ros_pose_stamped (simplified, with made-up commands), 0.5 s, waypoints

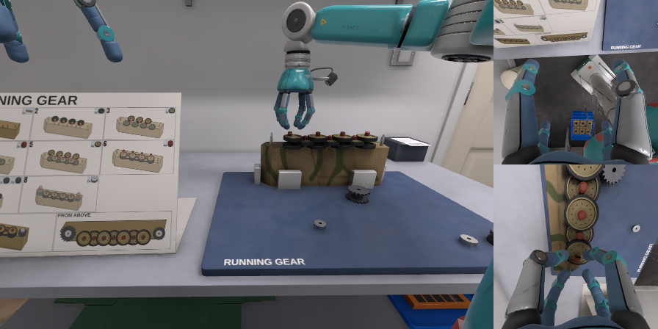R 449 -504 989, 0 2 -100, -10 100 2, 32, tips 0 -23 123, 23 0 123, 0 23 123, -23 0 123. L 415 -52 1112, 0 0 -100, 0 -100 0, 126, tips 0 73 123, 73 0 123, 0 -73 123, -73 0 123. Base. Head -43 21. Camera 145 -63 1077, 68 -64 -36, -68 -73 0
right_pose: {position: {x: 0.4495, y: -0.5041, z: 0.9889}, orientation: {x: 0.048, y: -0.999, z: -0.009, w: 0.001}}
right_gripper: {position: 0.0324}
right_thumb: {thumb_x: 0.0000, thumb_y: -0.0229, thumb_z: 0.1230}
right_index: {index_x: 0.0230, index_y: 0.0000, index_z: 0.1231}
right_middle: {middle_x: 0.0000, middle_y: 0.0230, middle_z: 0.1231}
right_ring: {ring_x: -0.0230, ring_y: 0.0000, ring_z: 0.1232}
left_pose: {position: {x: 0.4155, y: -0.0517, z: 1.1120}, orientation: {x: -1.000, y: 0.000, z: 0.001, w: 0.000}}
left_gripper: {position: 0.1261}
left_thumb: {thumb_x: 0.0000, thumb_y: 0.0727, thumb_z: 0.1231}
left_index: {index_x: 0.0728, index_y: 0.0000, index_z: 0.1231}
left_middle: {middle_x: 0.0000, middle_y: -0.0728, middle_z: 0.1231}
left_ring: {ring_x: -0.0728, ring_y: 0.0000, ring_z: 0.1231}
base: {forward: 0.0000, left: 0.0000, turn_left: 0.000}
head: {pan: -0.749, tilt: 0.366}

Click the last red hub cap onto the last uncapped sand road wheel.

right_pose: {position: {x: 0.4503, y: -0.5029, z: 0.9829}, orientation: {x: 0.214, y: -0.977, z: -0.007, w: 0.001}}
right_gripper: {position: 0.0323}
right_index: {index_x: 0.0229, index_y: 0.0000, index_z: 0.1231}
right_middle: {middle_x: 0.0000, middle_y: 0.0228, middle_z: 0.1231}
right_ring: {ring_x: -0.0236, ring_y: 0.0000, ring_z: 0.1232}
base: {forward: -0.0001, left: -0.0001, turn_left: 0.000}
